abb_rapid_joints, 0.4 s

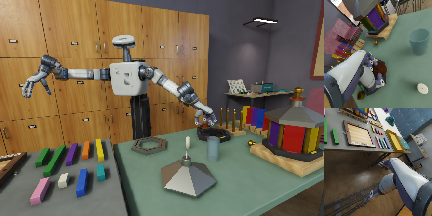R joints 94 57 -80 104 68 -77 47, 601 -271 283, 0 0 -100, 100 0 0, 96, tips 15 -12 123, 21 106 124, 4 106 125, -13 107 122, -28 104 102. L joints -3 54 22 97 15 -104 79, 382 668 94, 1 0 -100, 14 -99 0, 15, tips 17 -25 107, 17 -67 108, 6 -45 63, -10 -42 57, -22 -41 51. Torso joints 651. Base. Camera 1184 739 368, -91 -36 -21, -36 93 -4
T_ROB_R: MoveAbsJ [94.1,57.3,-80.5,103.6,68.4,-76.5,47.4], vmax, fine, tool0;
T_ROB_R: g_MoveTo 96.0;
T_ROB_R: Set_thumb [15.0,-12.0,123.1];
T_ROB_R: Set_index [21.1,105.6,124.2];
T_ROB_R: Set_middle [4.0,106.3,125.3];
T_ROB_R: Set_ring [-12.5,106.7,121.6];
T_ROB_R: Set_little [-28.1,104.4,102.2];
T_ROB_L: MoveAbsJ [-3.1,53.8,22.4,96.7,15.5,-104.4,78.7], vmax, fine, tool0;
T_ROB_L: g_MoveTo 15.3;
T_ROB_L: Set_thumb [17.2,-25.4,106.7];
T_ROB_L: Set_index [17.2,-66.8,107.7];
T_ROB_L: Set_middle [6.2,-44.5,63.1];
T_ROB_L: Set_ring [-10.3,-41.6,56.8];
T_ROB_L: Set_little [-21.7,-41.5,51.3];
Set_torso [650.8];
Set_base [0.0,0.0,0.0];

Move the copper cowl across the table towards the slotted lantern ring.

T_ROB_R: MoveAbsJ [94.3,57.3,-80.4,103.6,68.5,-76.6,47.4], vmax, fine, tool0;
T_ROB_L: MoveAbsJ [-8.5,50.6,19.7,116.5,16.2,-115.1,85.9], vmax, fine, tool0;
T_ROB_L: g_MoveTo 0.3;
T_ROB_L: Set_thumb [16.9,-30.5,104.1];
T_ROB_L: Set_index [18.4,-59.6,105.2];
T_ROB_L: Set_middle [6.2,-45.3,62.3];
T_ROB_L: Set_ring [-10.1,-42.4,55.9];
T_ROB_L: Set_little [-21.2,-41.0,51.4];
Set_torso [649.3];
Set_base [-0.1,0.0,0.0];
